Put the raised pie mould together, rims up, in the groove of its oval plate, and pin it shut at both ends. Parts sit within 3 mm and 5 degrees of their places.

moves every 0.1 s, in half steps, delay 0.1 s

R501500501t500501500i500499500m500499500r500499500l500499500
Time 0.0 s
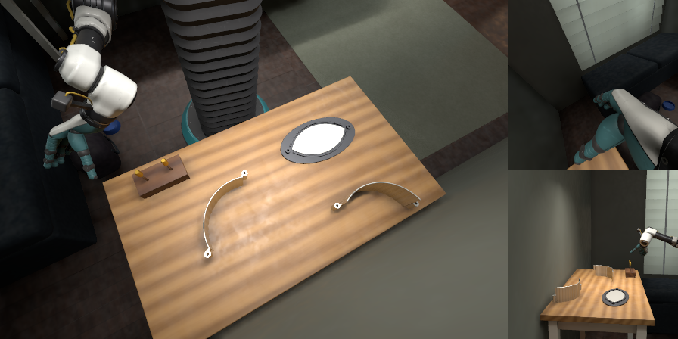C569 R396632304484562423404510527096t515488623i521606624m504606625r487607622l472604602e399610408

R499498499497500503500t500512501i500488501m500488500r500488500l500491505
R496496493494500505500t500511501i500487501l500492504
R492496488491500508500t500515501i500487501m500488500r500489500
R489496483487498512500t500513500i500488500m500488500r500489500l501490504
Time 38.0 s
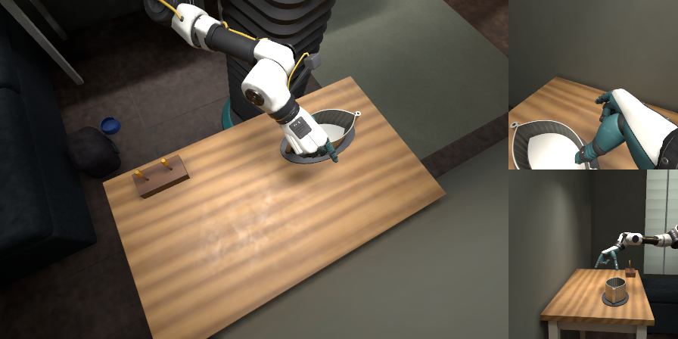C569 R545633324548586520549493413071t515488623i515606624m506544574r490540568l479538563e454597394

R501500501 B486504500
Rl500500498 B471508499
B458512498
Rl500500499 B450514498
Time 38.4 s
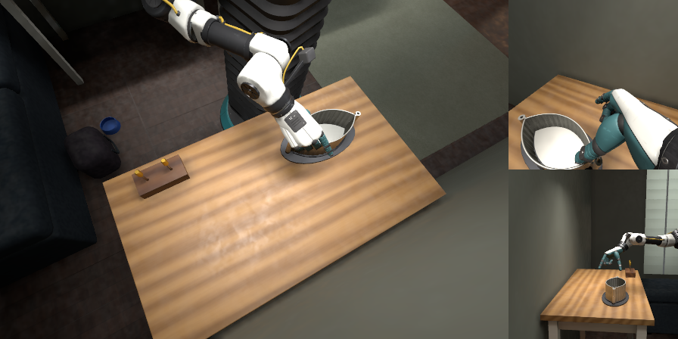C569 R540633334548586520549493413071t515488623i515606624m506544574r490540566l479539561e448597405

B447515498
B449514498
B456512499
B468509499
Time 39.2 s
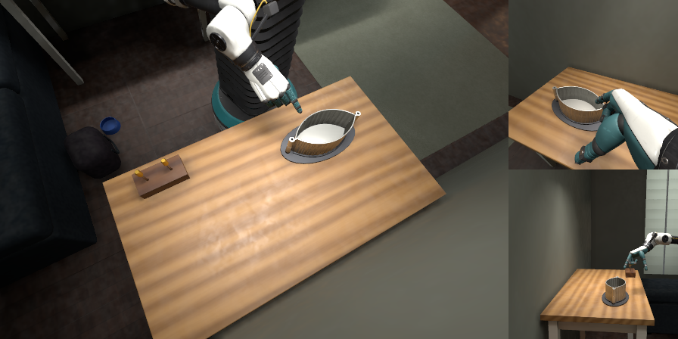C569 R526633358548586519548493413071t515488623i515606624m506544574r490540566l478539560e436597429

hold
R500500506499500501500
hold
hold
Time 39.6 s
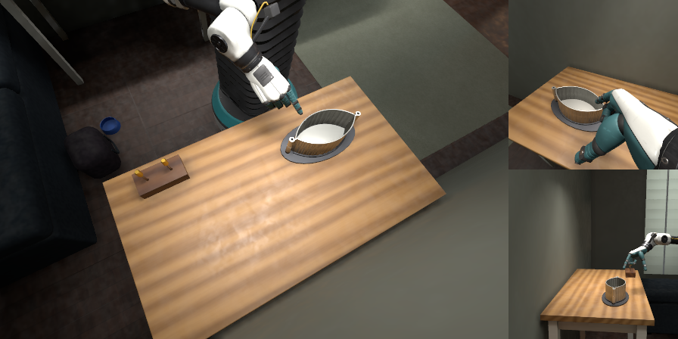C569 R526633358547586519548493413071t515488623i515606624m506544574r490540566l478539560e435597429

hold
hold
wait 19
R490500495498502504500t501515501i500484500
R476500489495502510500t501517499i500482498
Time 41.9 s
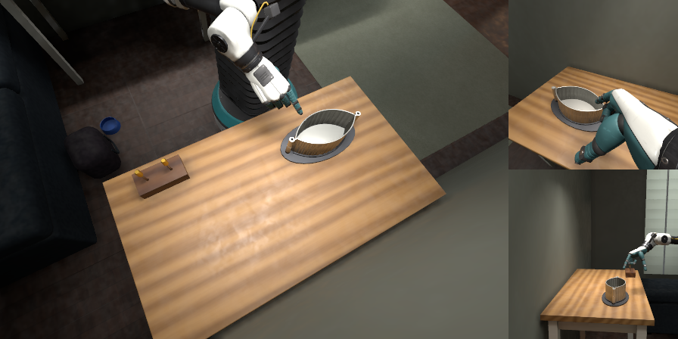C569 R526633358547586519548493413071t515489623i515605624m506544574r490540566l478539560e435596429

R461498481492504515500t500515497i500485495
R450498475489506518500t500510491i501486484
R438498467488508522500t501511485i501488486
R428498463487508528500t501510486i501490489
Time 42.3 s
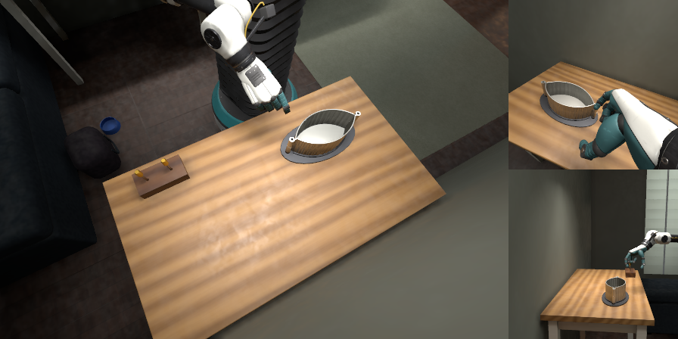C569 R516633353538592511546492411038t515509618i516580614m506544574r490540566l478539560e429589427

R423498460487510531500t501511491i501491497
R423500460487510531500t500505497i500499499
R423500460486510529500t500512497i501491497m500500498r500501498l501501498
R424500458487508531500t500503499i500498500m500500501r500501500l501500499
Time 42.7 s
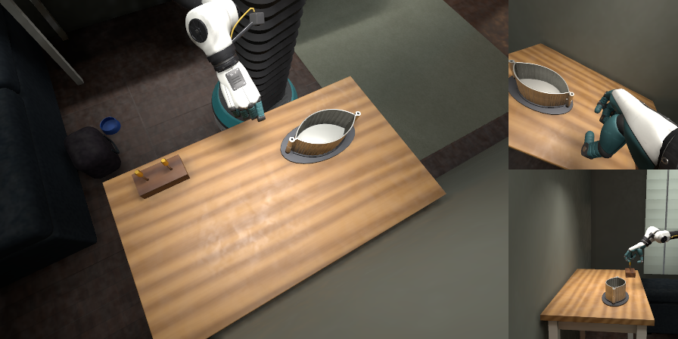C569 R498633343517598500541493409023t517520607i517572608m506544574r490540566l478539560e423578423

R425502460487508531500m500500501
R423502460487510531500t501498501r500500501
R423502460490510531500t500503499i501494498m500500499r500500499
R423502460490510531500t501512497i502487495m500500497r500500497l500500498
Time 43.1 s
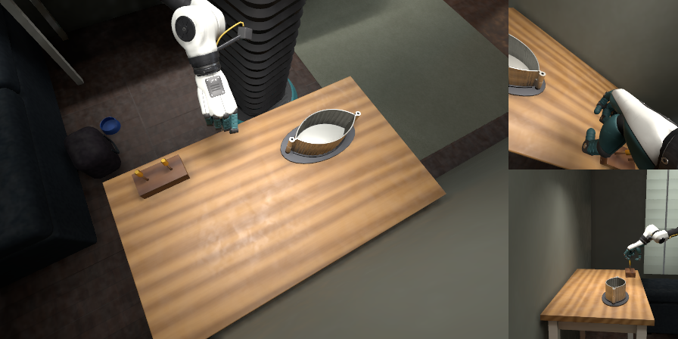C569 R481633334495599491536493407018t517523606i517569608m506544574r490541566l479539559e421573421

R424502458490510531500t500502499i500498499m500500499r500499500l500501500
R421504458491510532500t500498501i499506502m500500501r500500501l500500501
R421506458491508532500r500500502
R421508458491508532500
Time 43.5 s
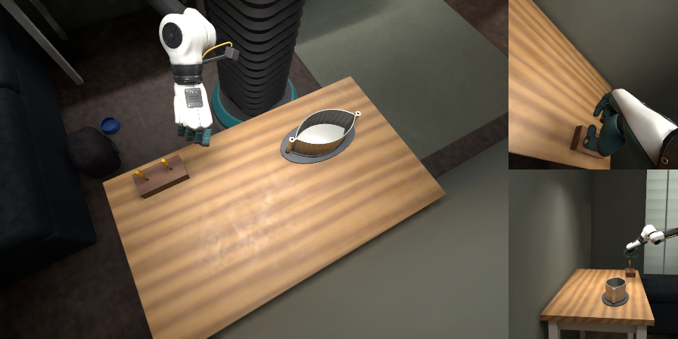C569 R463633324473595485531495405013t517527605i517567607m506543573r490540566l479539559e424578421

R423510460491510532500
R424510458493510531500
R421512458493508531500
R424514458493508531500
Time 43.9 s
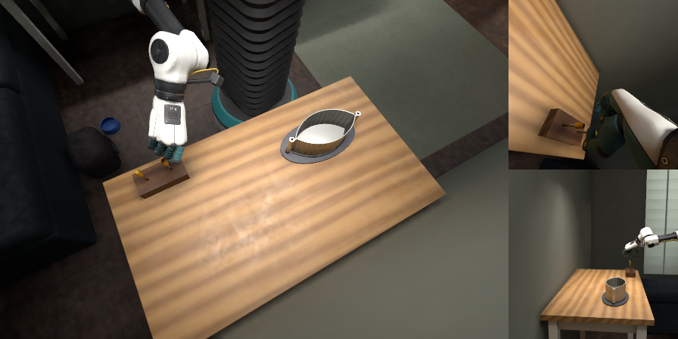C569 R445634314451586483526496403016t517525606i517569607m506543574r490540566l479539560e433586419

R435518467495506527500
R454518477495504518500
R471516486497502511500
R483512494498502507500
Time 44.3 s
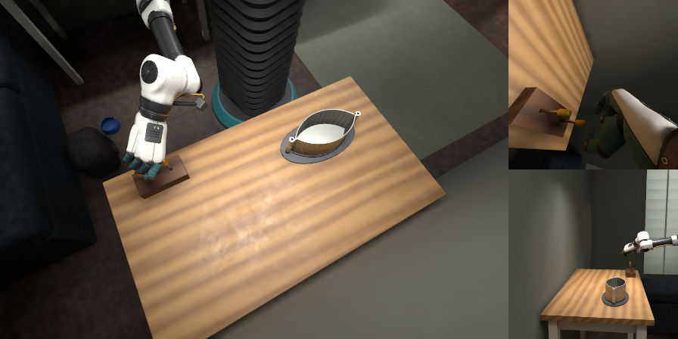C569 R432638307437576483522497403016t517525606i517569608m506543574r490540566l479539560e441591417

R493508498
R497504500
hold
hold
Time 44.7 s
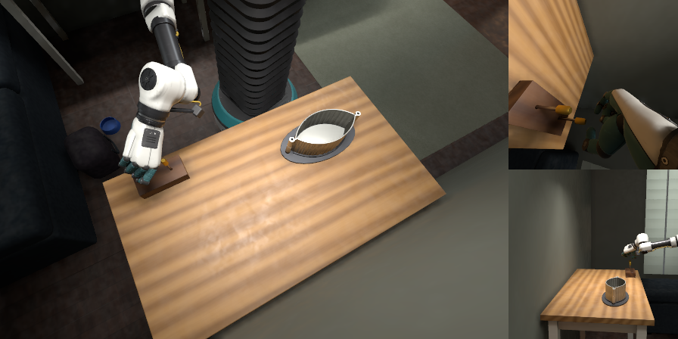C569 R430639307435574483522497402016t517525606i517569608m506543574r490540566l479539560e443591416

hold
R497512500
R490524498t500501500i500499500
R487532498t500503499i500497499r500500499l500500499
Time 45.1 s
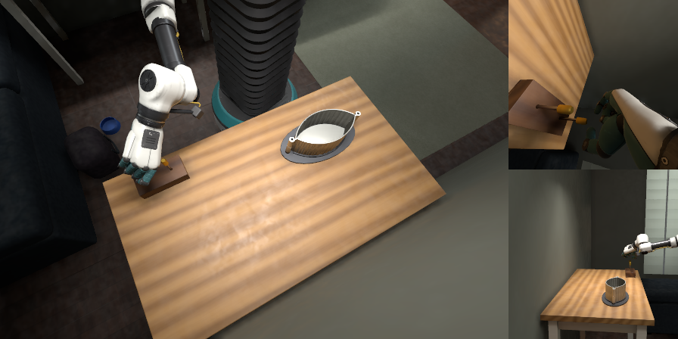C569 R429641306435574483522497402016t517525606i517569608m506543574r490540566l479539560e444592416

R489532499t500502500i500497500r500499500l500501500
R492526500t500503499i500497499r500500499l500500499
R493518501t500499501i500500501r500500501l501500500
R497508500t500502500i500497499m500500499r500501499
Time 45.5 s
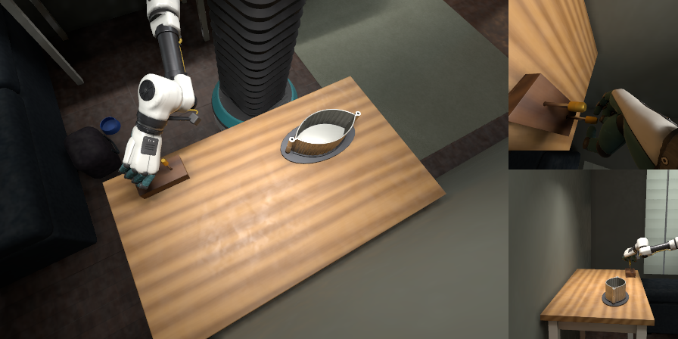C569 R427647306435574483522497402012t517528605i517566607m506543574r490540566l479539559e448593415

Rt500498501i500500501m500500501r500500501
R501500501t500499500m500500501
Rt500504501i500496501m500500501
Rt500504500
Ri501495500
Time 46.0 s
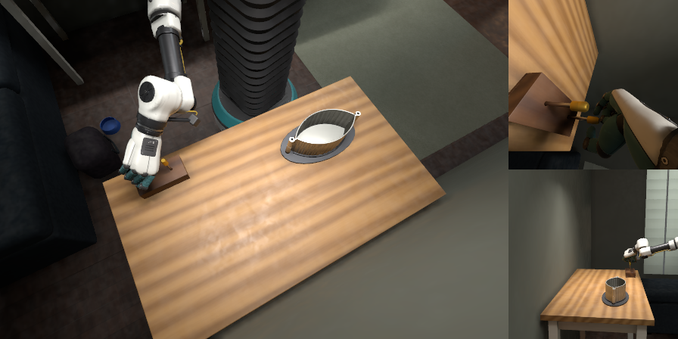C569 R426647306435574483522497402010t517529607i517564608m506543574r490540566l479539559e448593415

Rt501503500i501494500
Ri501494500
Rt500502500i500494500
Rt500499499i500498499
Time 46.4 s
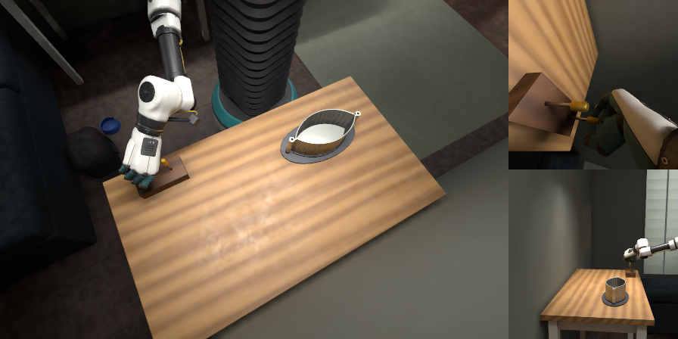C569 R426647306435574483522497402004t518532607i518558609m506543574r490540566l479539559e448593415

Rt500503497i501496496m500500498r500501498l500500499
Rt501508496i502493495m500500497r500500497l500500497
Rt501509496m500500497
R503498503t500509496i501491496m500500497r500500497
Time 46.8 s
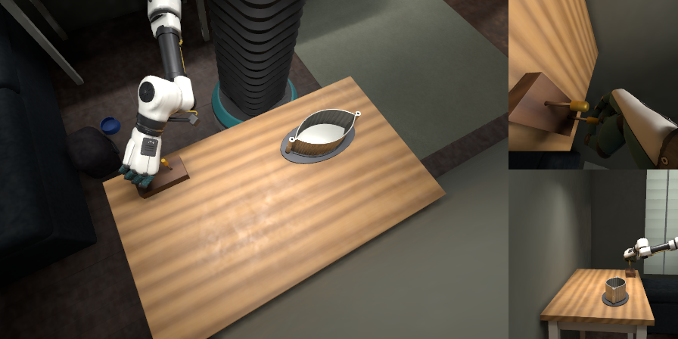C569 R426647306435574483522497402002t518533606i519557607m506543572r490540564l479539558e448593415

R503492503m500500497r500500497l501501497
R501482501m500500497
R500468500t501508496m500500497r500500497
R500460503i502490495m500500497r500500497l500500498
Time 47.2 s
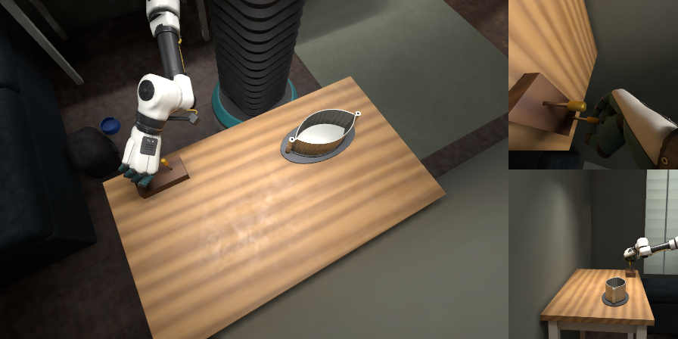C569 R426645306435574483522497402002t517534606i518557608m506543569r490540561l479540555e445592415

R501464501
R503478503m500500497r500501497l500500498
R501490501
R501496501
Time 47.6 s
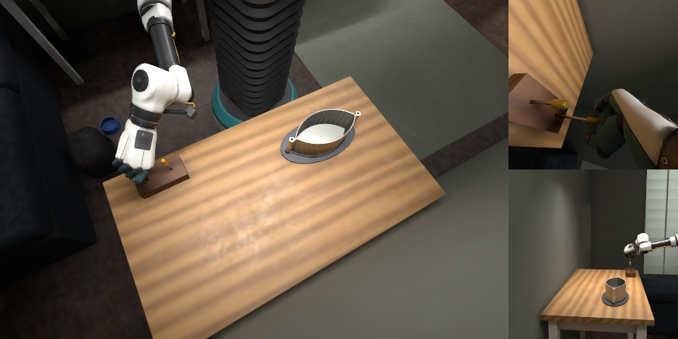C569 R426639306435574483522497402002t518534606i518557608m506543565r490540558l479540552e442590416

Rm500501498r499501499l500501499
hold
R501498501
R503484503m500501499r500502499l500501499
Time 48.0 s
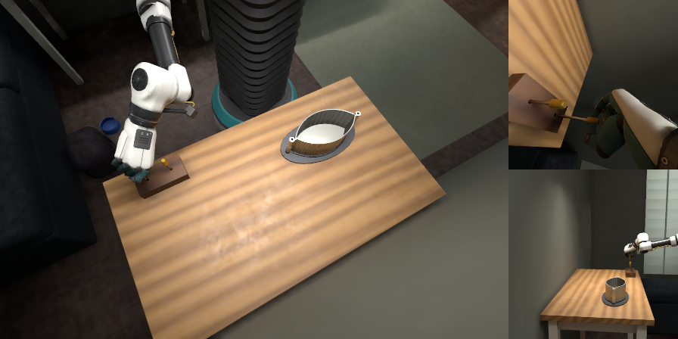C569 R426638306435574483522497402002t518534606i518557608m506544563r490541557l478541551e442590416

R504468502499498501500
R513450502497496500500
R524436505497494500500
R543428509496488501500
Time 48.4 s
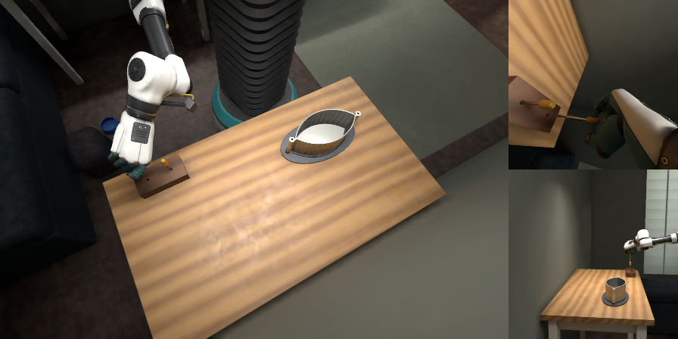C569 R429628306436574480525495403002t518534606i518557608m506545562r490543556l478542550e435585416

R562428511497482503500
R580436514497478503500
R590448515496476501500
R595462518496478501500
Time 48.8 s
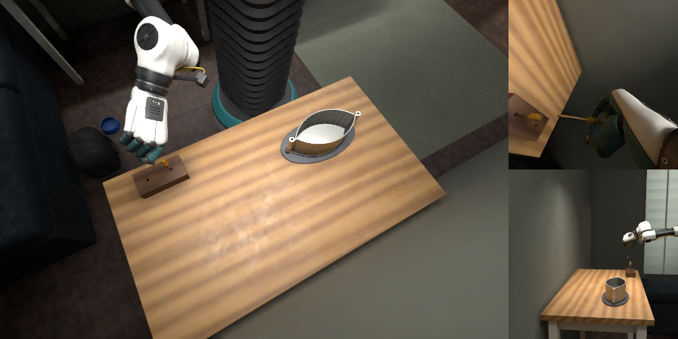C569 R445615308438572468539493408002t518534606i518557608m506545562r490543556l478542550e427577417

R598470521497478503500
R601480524497478503500
R601488524499480501500
R604496524500482500500
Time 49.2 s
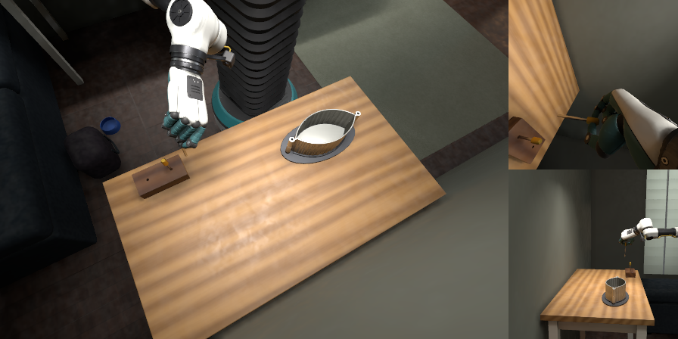C569 R466610313443570457553492416002t518534606i518557608m506545562r490543556l478542550e434586418

R604500524501484501500
R604504527501484501500
R602508529500486500500
R601514530500488500500
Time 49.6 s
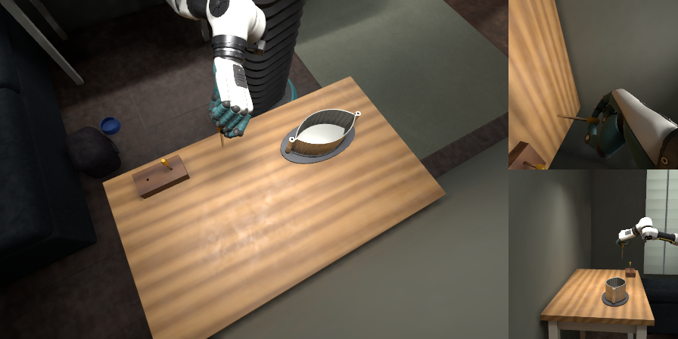C569 R488610318448570451563493422002t518534606i518557608m506545562r490543556l478542550e452600421

R601520530503490500500
R598524530506492500500
R596526531504494499500
R595530533504496499500
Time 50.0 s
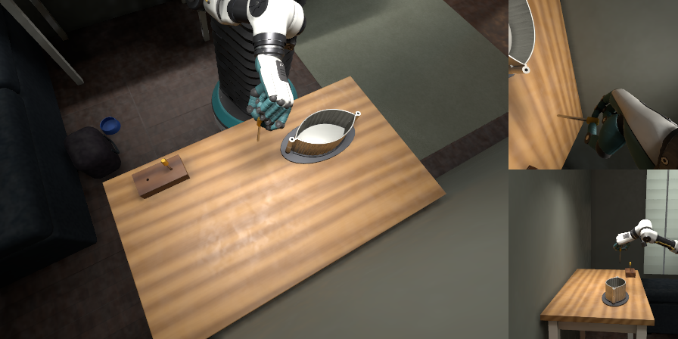C569 R509615325451572450567495426002t518534606i518557608m506545562r490543556l478542550e475610427

R592534532506496497500
R578532529506498497500
R557528524506500497500
R537522517
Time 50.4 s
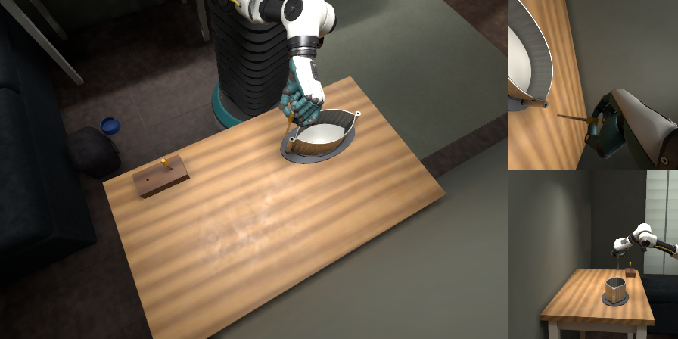C569 R526621331453574453568497427002t518534606i518557608m506545562r490543556l478542550e492612433

R524518511
R514510506501500499500
R507506505
hold
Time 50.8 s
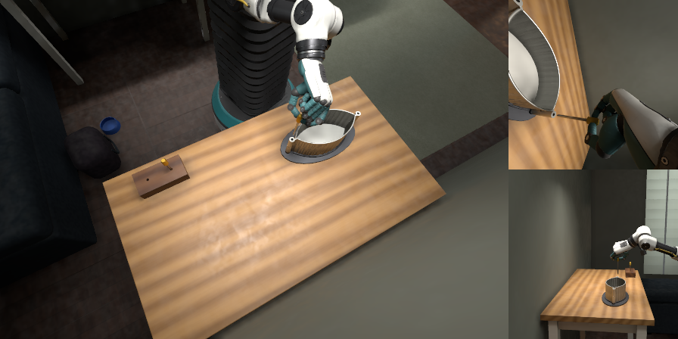C569 R529624332453575454568497427002t518534606i518557608m506545562r490543556l478542550e495612434

hold
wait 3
R500504500
R500508500
R500512500
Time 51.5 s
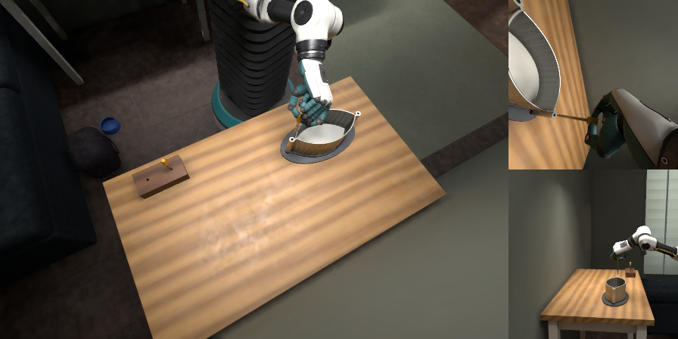C569 R529625332453575454568497427002t518534606i518557608m506545562r490543556l478542550e494613434

R500512500
R499512499
R499510496
R500510497
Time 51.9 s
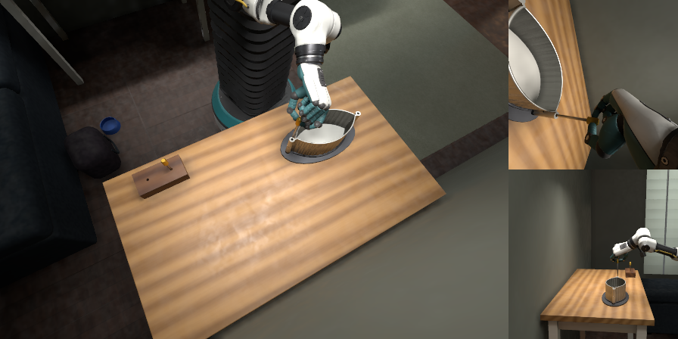C569 R529627332453575454568497427002t518534606i518557608m506545562r490543556l478542550e494613434

R500508500
hold
hold
hold
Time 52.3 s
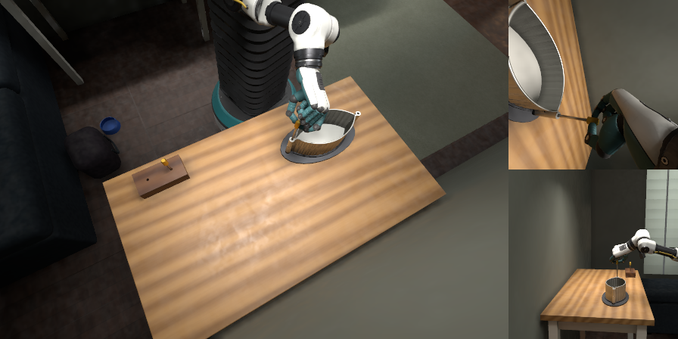C569 R529628331453575454568497427002t518534606i518557608m506545562r490543556l478542550e494613434

R501510504499502501500
R503522506497502503500
R504536507497500503500
R503546506496498501500
R501556504496500501500
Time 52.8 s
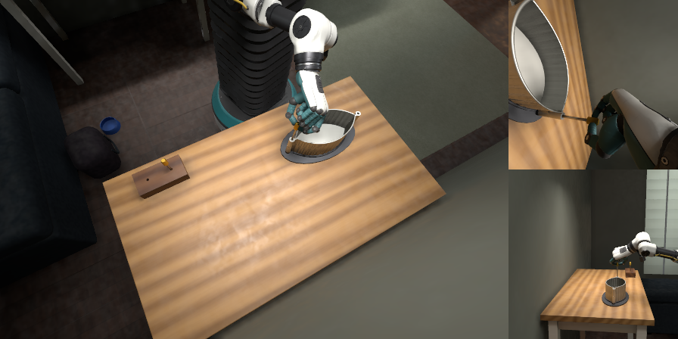C569 R529634332452574453568497427003t518534606i518557608m506545562r490543556l478542550e493614437

R501556501499500501500
R501548501
R503538503
R501522504
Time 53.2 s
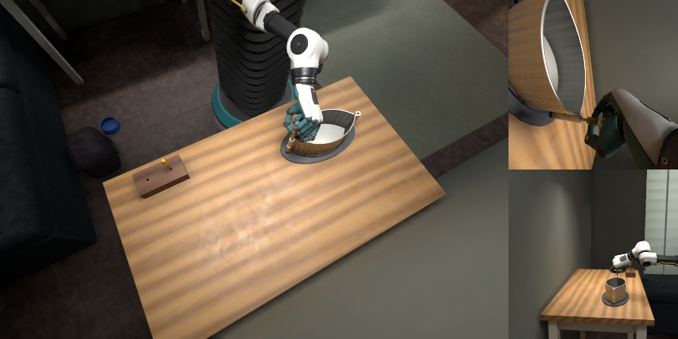C569 R529645332452573452568497427003t518534606i518557608m506545562r490543556l478542550e493615438

hold
R501502501
hold
hold
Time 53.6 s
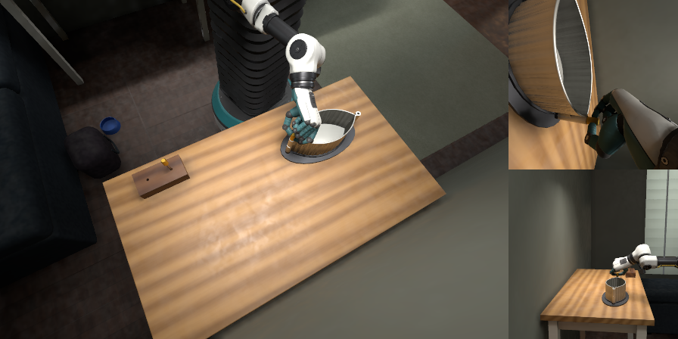C569 R529647332452573452568497427003t518534606i518557608m506545562r490543556l478542550e493615439

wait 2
Rt500506497i501492496
Rt500502499i501497499
Rt500499500i500501500
Rt500496500i500503500
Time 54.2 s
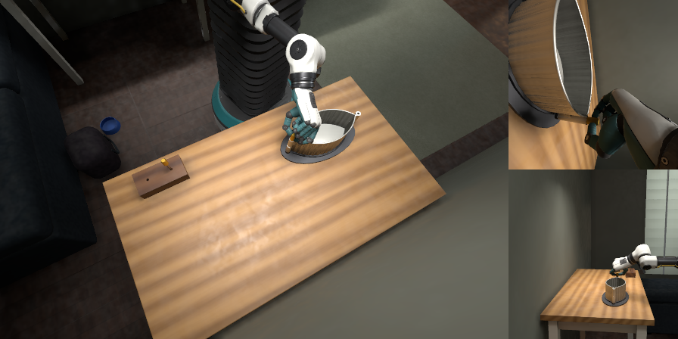C569 R529647332452573452568497427003t518533607i518558609m506545562r490543556l478542550e493615438

Rt500495500i499505499
Rt500492500i499509499m500499505r500498504l500499503
Rt500496500i499507499m500498507
Rt500499500m500499508r500498507l501498506
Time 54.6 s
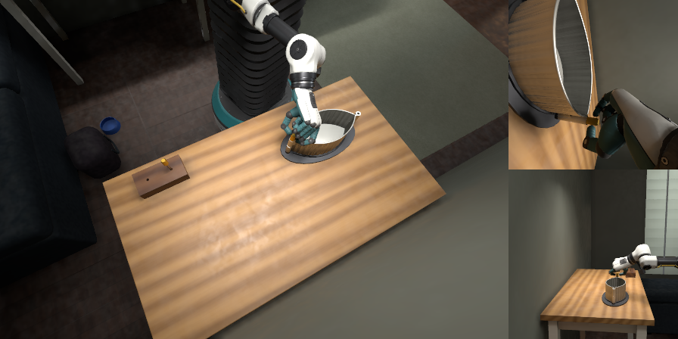C569 R529647332452573452568497427014t518526606i517566608m506544566r490541559l478541553e493615438

R500500503t499499500i499503500m500500506r500500504l500499503
R501494504i500502500m500500505r500500502
R505486506r500500502l500500502
R512474510m500500502
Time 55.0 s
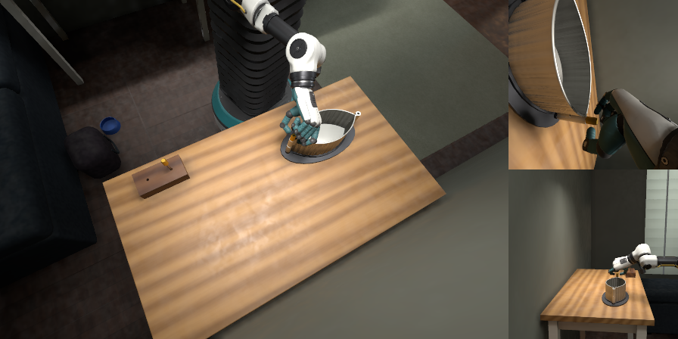C569 R529645332452573452568497427016t517525606i517569608m506543573r490541563l478540556e493615439

R515466513r500500502
R511470512r500500502l501500502
R507480507
R504490504
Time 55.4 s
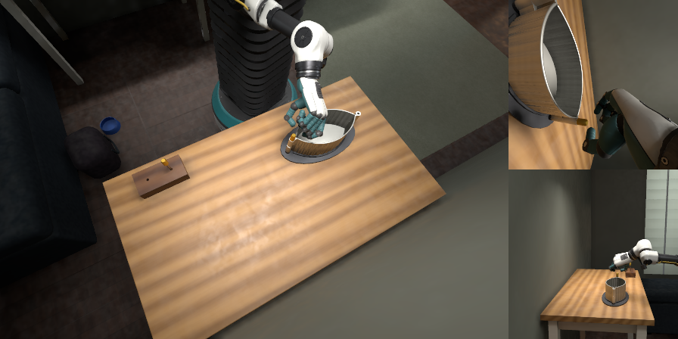C569 R531639334452573452568497427017t517525606i517569608m506544574r490541565l479540559e495615440

Rr500499501
hold
hold
R493492501500502500500
R479482498500504500500
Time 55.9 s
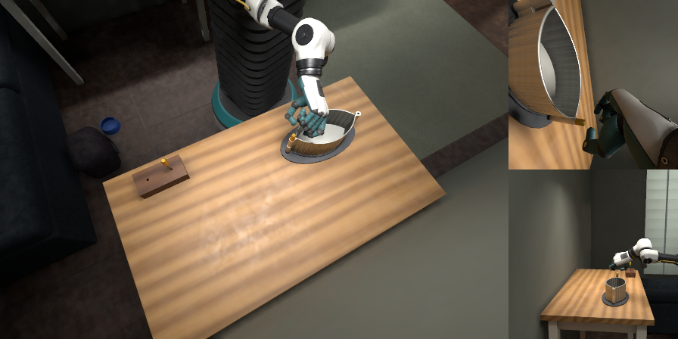C569 R531638334452573452568497426017t517525606i517569608m506544574r490540566l479540559e495615439

R458480492500508500500
R437486487500512500500
R417494481499516499500
R405500479500518500500
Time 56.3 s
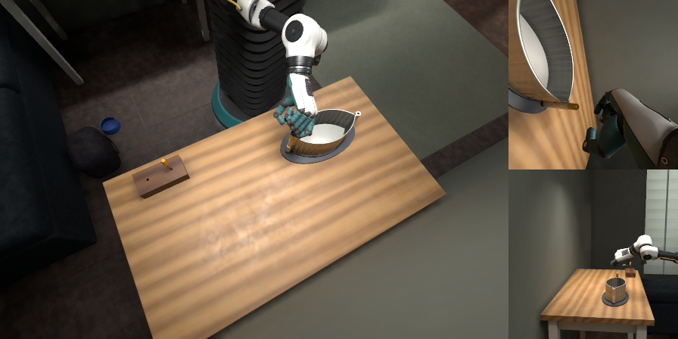C569 R518635331448574456561496421017t517525606i517569608m506544574r490540566l479540559e486614436

R399502478500518500500
R399504478500518500500
R399504478500518500500
R399504478500518500500
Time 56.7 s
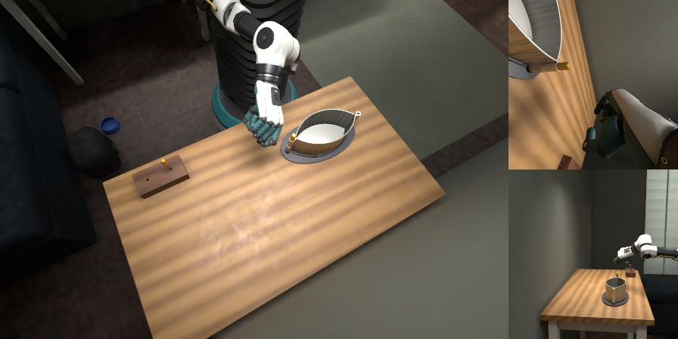C569 R496636326443574464550496414017t517525606i517569608m506544574r490540566l479540559e470612431

R399506478500518500500
R401506477500518500500
R401504477500518500500
R398504477500518500500
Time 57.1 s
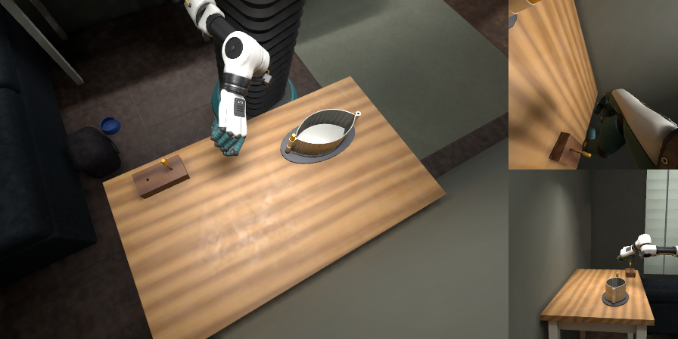C569 R474637321439574472538496408017t517525606i517569608m506544574r490540566l479540559e455605426

R399504478500518500500
R403504480500518500500
R416504482501516501500
R433506486501512501500
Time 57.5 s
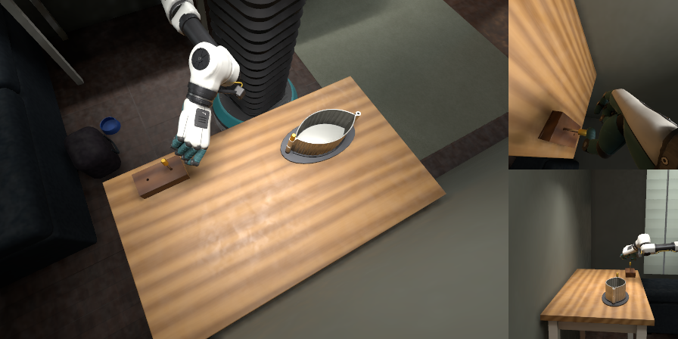C569 R453637316436574480526497404017t517525606i517569608m506544574r490540566l479540559e445598422

R455506489500508500500
R472506496
R487504498
R494504500
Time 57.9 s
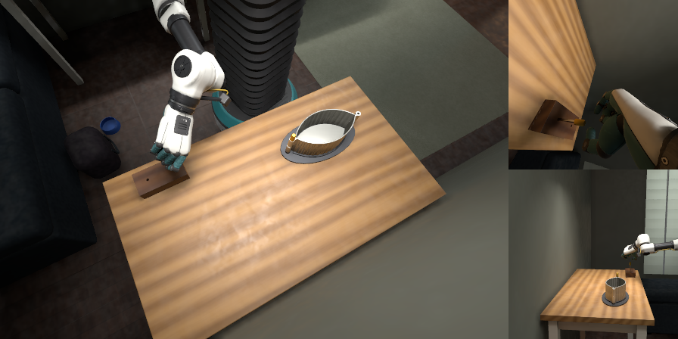C569 R446639315436575483523497403017t517525606i517569608m506544574r490540566l479540559e443596421

hold
R501502501
hold
R501502501500502500500
R501500501
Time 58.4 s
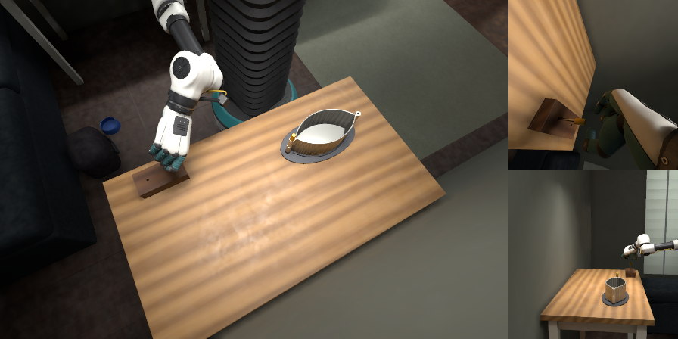C569 R445639314435574483522497403017t517525606i517569608m506544574r490540566l479540559e444596421

hold
R500502503
R496512501
R492524500t500501500
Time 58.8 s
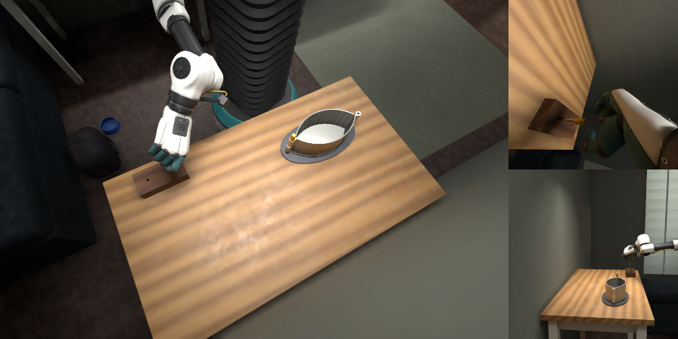C569 R445640314435574483522497402017t517525606i517569608m506544574r490540566l479540559e444596421

R489532499499500501500t500503499i500497499r500500499
R487532498t500502500i500498500r500501500
R490524498t500503499i500497499m500500499r500500499
R494518500t500499500i500500501m500500501r500500501
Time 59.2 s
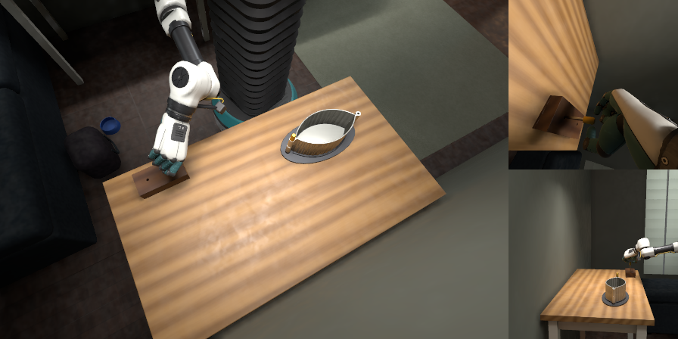C569 R442646314435574483522497402013t517527606i517567607m506544574r490540566l479540559e446598421

Rt500502499i500497499m500500499r500500499
R499504501t500499501i500500501m500500501r500500501
Rt500502500i500497499m500500499r500500499
Rt500503501i500496501m500500501r500500501
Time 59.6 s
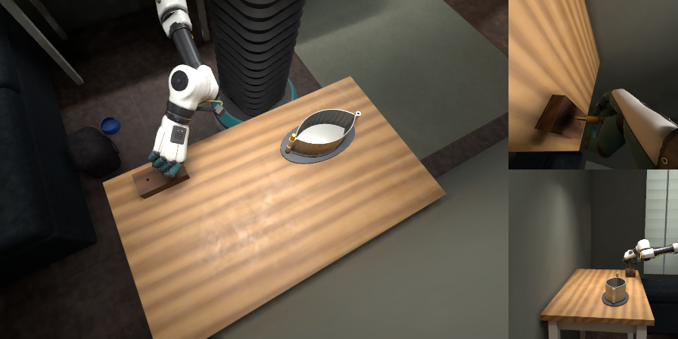C569 R442647314435574483522496402012t517528606i517566607m506543574r490540566l479540559e447598421

Rt501504500
Rt501504500i501496500
Ri501495500
Rt500502500i501495500
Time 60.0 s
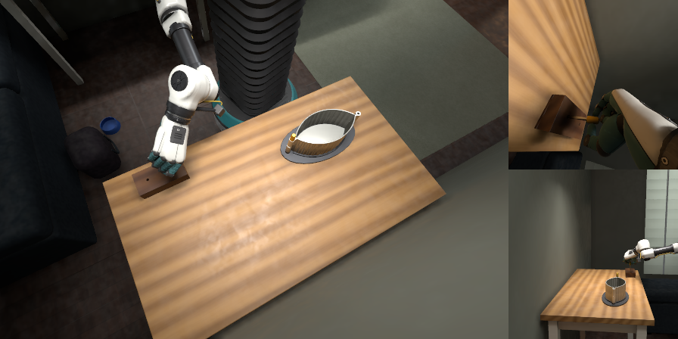C569 R442647314435574483522496402005t518532606i518560608m506543574r490540567l479540559e447598421

Rt500502500i500495500r500500499
Rt500500499i500499499m500500499
Rt501504497i501496496m500500497r500500497l500500498
Rt501508496i502493495r500500497
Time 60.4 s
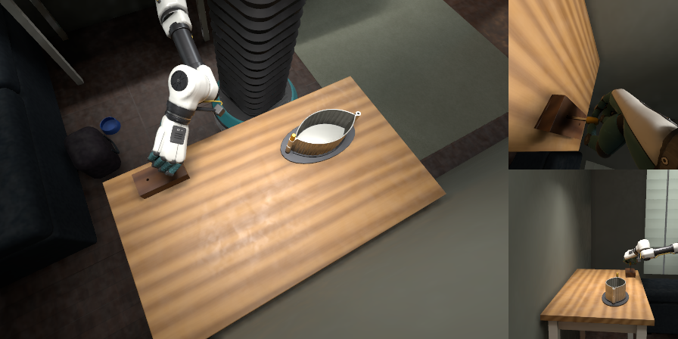C569 R442647314435574483522496402004t518532606i519558607m506544573r490540565l479540559e447598421

Ri501493496m500500497r500500497l501500497
R501496501t500508497i501492497m500500497r500500497
R501488501t500508497m500500497r500500497l501501498
R501476501i502491496m500500497r500500497l500500498
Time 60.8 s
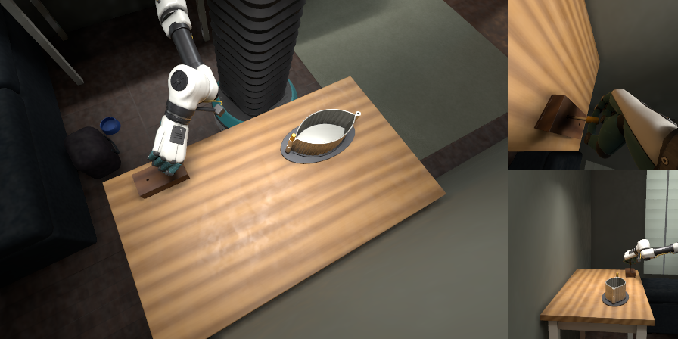C569 R442646314435574483522496402002t518534606i519558607m507544569r490540562l479540556e446598421

R501464501t501509496m500500497r500500497l500500498
R501460501
R501470501m500500497r500501497l500501498
R501482501
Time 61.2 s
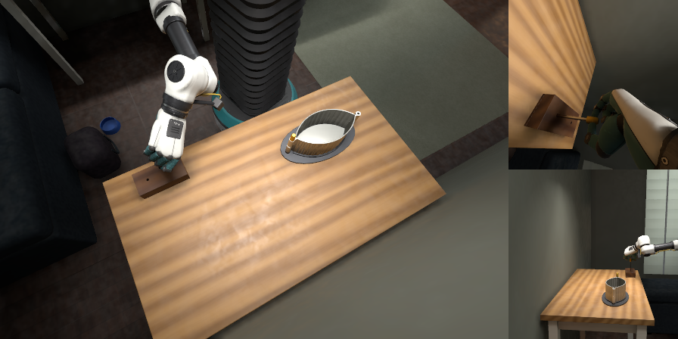C569 R442639314435574483522496402002t518534606i520557608m507544566r491540559l479540553e442595421

Rm500500497l500501498
hold
Rm500501498r499501499l500501499
hold
R507494505500498500500
